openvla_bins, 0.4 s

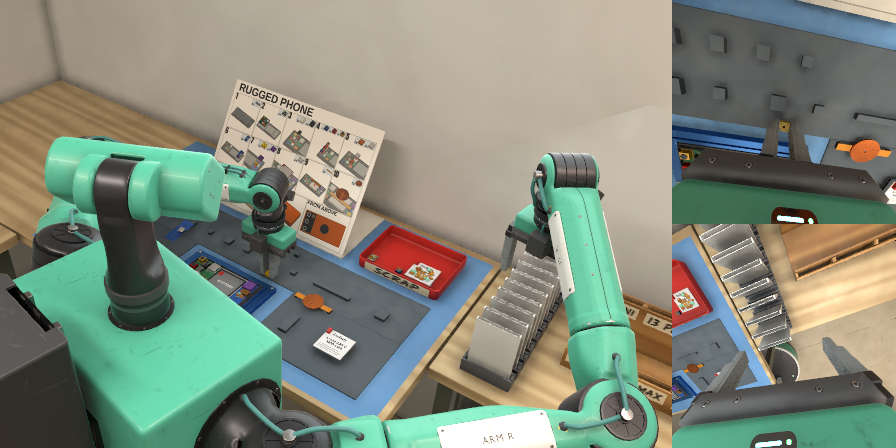R 340 95 1170, -5 80 60, 72 44 -54, 110. L -145 99 1500, -5 80 60, 83 37 -42, 14. Base. Camera 996, 5 -80 -60

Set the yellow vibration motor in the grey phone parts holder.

128 128 128 128 128 128 255 128 128 128 128 128 128 69 128 128 128
